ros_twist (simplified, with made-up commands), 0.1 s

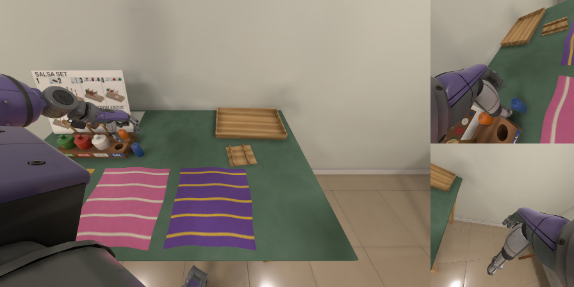R 458 -440 313, 0 0 -100, 100 0 0, 96, tips 15 -12 123, 21 106 124, 4 106 125, -13 107 122. L 337 543 127, 1 0 -100, -98 18 -1, 50, tips 15 -14 125, 24 -79 125, 6 -80 125, -10 -41 66. Base. Head 28 48. Camera 137 37 536, 59 31 -74, 47 -88 0

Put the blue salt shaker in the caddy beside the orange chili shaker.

right_twist: {linear: {x: 0.000, y: 0.000, z: 0.000}, angular: {x: 0.00, y: 0.00, z: 0.00}}
right_gripper: {position: 0.096}
right_thumb: {thumb_x: 0.000, thumb_y: 0.000, thumb_z: 0.000}
right_index: {index_x: 0.000, index_y: 0.000, index_z: 0.000}
right_middle: {middle_x: 0.000, middle_y: 0.000, middle_z: 0.000}
right_ring: {ring_x: 0.000, ring_y: 0.000, ring_z: 0.000}
left_twist: {linear: {x: -0.001, y: -0.007, z: -0.054}, angular: {x: -0.01, y: 0.00, z: -0.06}}
left_gripper: {position: 0.050}
left_thumb: {thumb_x: 0.000, thumb_y: 0.000, thumb_z: 0.000}
left_index: {index_x: 0.000, index_y: 0.000, index_z: 0.000}
left_middle: {middle_x: 0.000, middle_y: 0.000, middle_z: 0.000}
left_ring: {ring_x: 0.000, ring_y: 0.000, ring_z: 0.000}
cmd_vel: {linear: {x: 0.000, y: 0.000}, angular: {z: 0.00}}
head: {pan: 0.00, tilt: 0.00}
